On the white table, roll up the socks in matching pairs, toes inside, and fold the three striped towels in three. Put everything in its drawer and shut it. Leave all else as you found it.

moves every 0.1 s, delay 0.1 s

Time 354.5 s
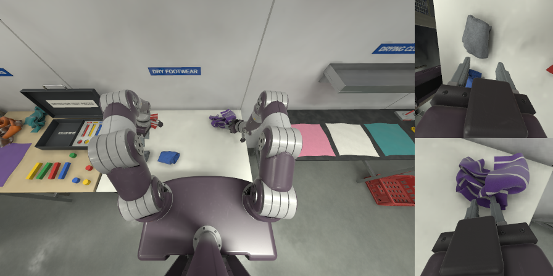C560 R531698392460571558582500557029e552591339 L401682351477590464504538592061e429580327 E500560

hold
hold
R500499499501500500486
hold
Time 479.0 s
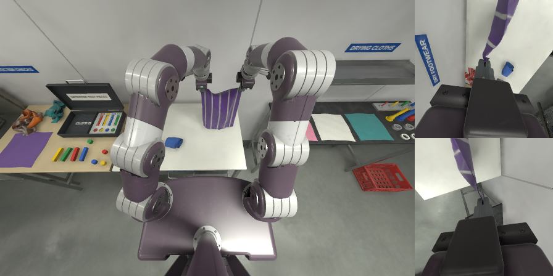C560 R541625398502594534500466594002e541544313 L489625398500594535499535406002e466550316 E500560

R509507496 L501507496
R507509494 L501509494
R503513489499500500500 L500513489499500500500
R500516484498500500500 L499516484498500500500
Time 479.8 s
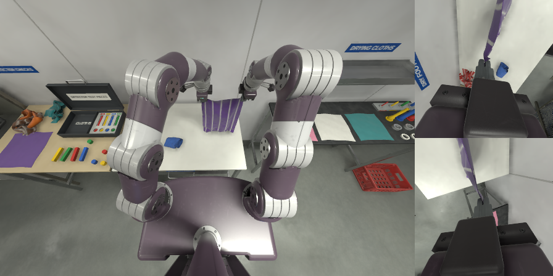C560 R544638388500595531501469595002e543543312 L489638388500595531499531405002e467549313 E500560

R500520477495500500500 L500520477495500500500
R499521477495500500500 L499520477495500500500
R499520476495500500500 L499520477495500500500
R499520476495500500500 L499520476495500500500
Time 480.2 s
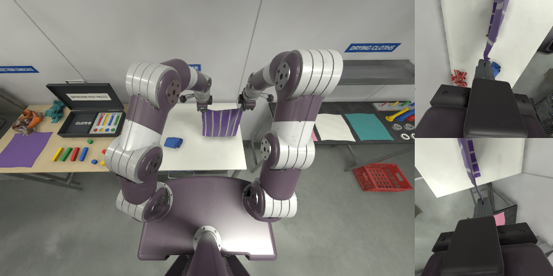C560 R544647378500597524501476597002e543544313 L489647378500597525499525403002e468550313 E500560

R500519476495500500500 L500519475495500500500
R500519476495500500500 L500519475495500500500
R500519476495500500500 L499519476495500500500
R500519476495500500500 L499520476495500499500
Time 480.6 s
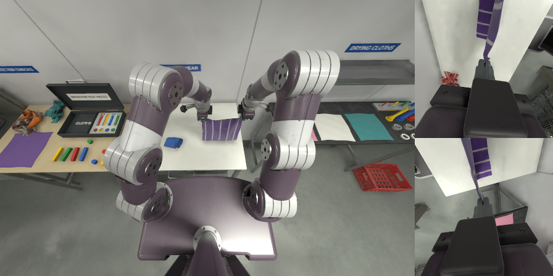C560 R544655369500598517501483598002e543545314 L489655369500598518499518402002e469551313 E500560

R499519476495500500500 L499519476495500499500
R499519475495500500500 L499518476495500500500
R500519475495500500500 L500518476495500500500
R500518476495500500500 L499518475495500500500
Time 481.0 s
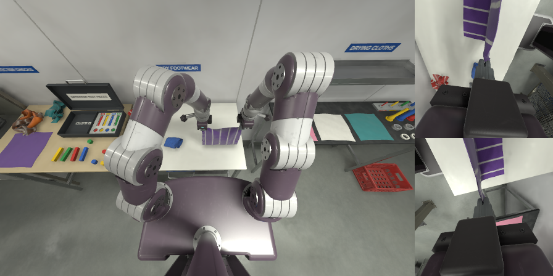C560 R544664359500599510501490599002e543547317 L489664359500599511499511401002e471553314 E500560

R500517476495500500500 L499518475495500500500
R499517476496500499500 L499517475496500500500
R499517475496500499500 L500517476496500500500
R499517475496500500500 L499516476496500500500
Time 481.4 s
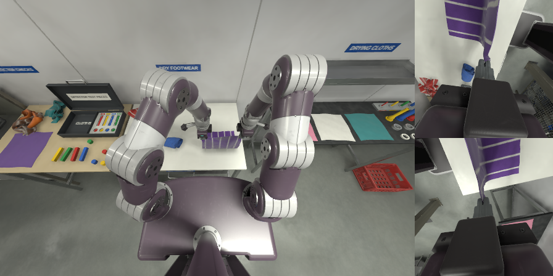C560 R544672349500600504501496600002e543550320 L489672349500600505499505400002e473556314 E500560

R500517475496500500500 L499517475496500500500
R500516476496500500500 L500517475496500499500
R500516475496500500500e500506506 L500516475495500499500e508508506
R500516475496500500500e501512509 L499515476495500500500
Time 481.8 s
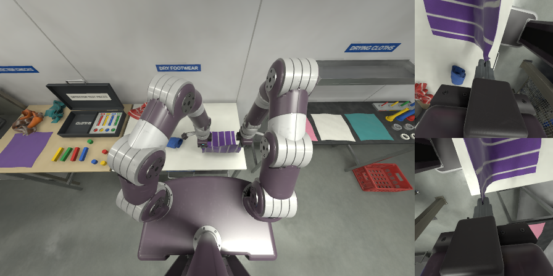C560 R544679339500600498501502600002e543555324 L489679339500600499499499400002e476559316 E500560

R499516476495500500500 L499516475496500500500
R499515476495500500500 L499516475496500500500
R499515475496500500500 L499515475496500500500
R500515475496500500500 L499515475496500499500
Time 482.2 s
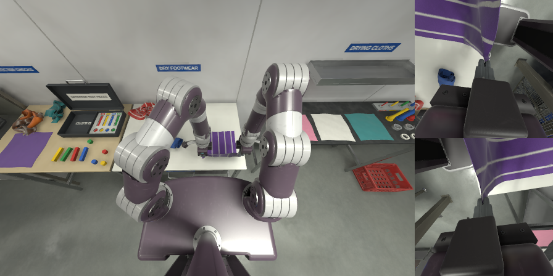C560 R544686329500600492501508600002e543560328 L489686329499600492499492400002e479563317 E500560

R500515475496500500500 L500515475496500499500
R500513477496500500500 L500513477496500500500
R499508485 L499507485497500500500
L499502494
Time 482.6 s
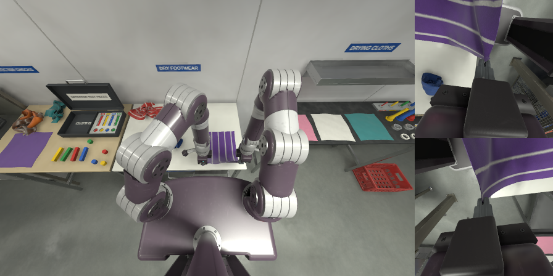C560 R544692320499599486501514599002e544566331 L489692320499599487499487401002e482568316 E500560

R499499498
hold
hold
hold
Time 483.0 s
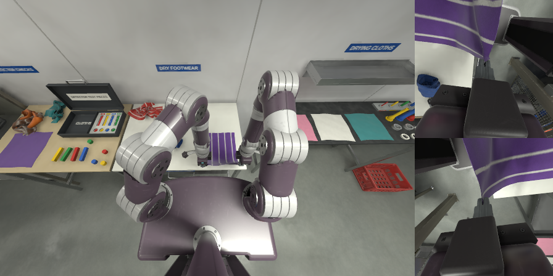C560 R544693319499599486501514599002e544566331 L489693319500599486499486401002e482568316 E500560

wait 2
R499508505 L499508505
R499516511499500500500 L498516510499500500500
R499518515 L497518515
R499515517499500500500 L498515518499500500500
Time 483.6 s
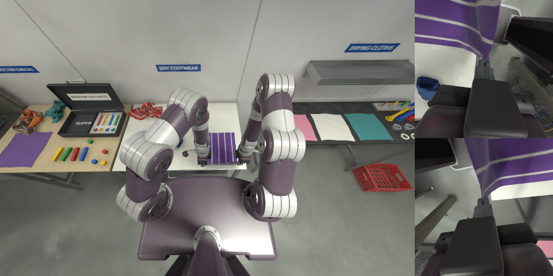C560 R544698323499599485501515599002e544572335 L488698323500599485499485401002e482573321 E500560

R500511521498500500500 L499511522498500500500
R500507524497500500500 L499508525498499500500
R499505527497500500500 L499506527497499500500
R499506527497500500500 L499506526497500500500
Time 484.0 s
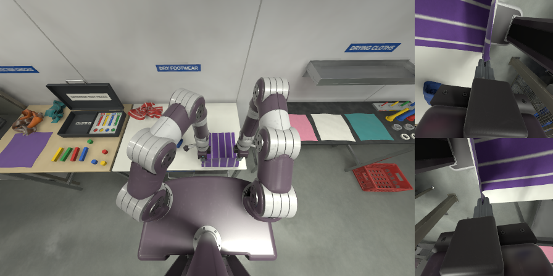C560 R544702333499598481501519598002e544576337 L488702334500598481500481402002e479579327 E500560

R499507524496500500500 L499507524496500500500
R499508521496500500500 L500509521496500500500
R499510518496500500500 L500510518496500500500
R500512516496500500500 L500511516496500500500
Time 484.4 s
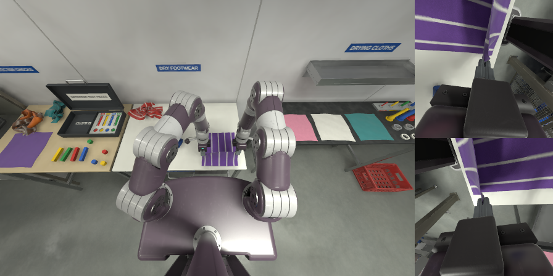C560 R544706343499597474501526597002e543583340 L488706343500597474499474403002e477587332 E500560

R500513515495500500500 L499513515495500500500
R499514515495500500500 L499515515495500500500
R499516516494500500500 L500517516495500500500
R499519516494500500500 L500519516494500499500
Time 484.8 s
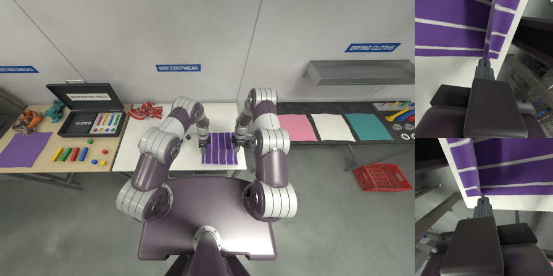C560 R544712350499594466500534594002e543594343 L488712350499594466500466406002e476599337 E500560

R500522515493500500500 L499522515493500499500
R499523513493500500500 L499523514493500500500
R499515508e500525503 L499515508e498528506
Re499511501 Le500508504
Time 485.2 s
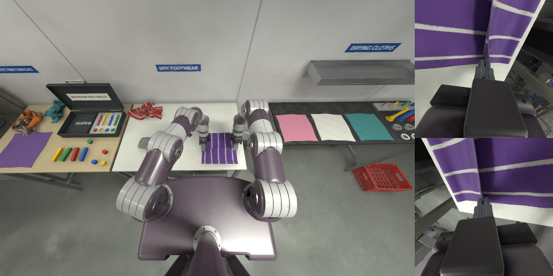C560 R544721355499591457500543591002e543608345 L488721356499590457499457410002e474615340 E500560

L500500498
L500499498
hold
hold
